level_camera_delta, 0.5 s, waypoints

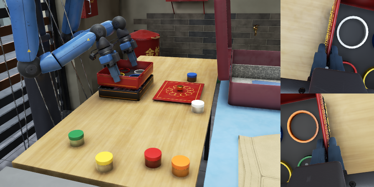R -120 421 1172, 33 94 -10, -31 1 -95, 9. L -45 419 1405, 33 94 -11, -31 0 -95, 9. Base. Camera 526, -1 39 92, 100 4 0

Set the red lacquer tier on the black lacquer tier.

R501517498500500500491 L500517499500500500491 B500500500
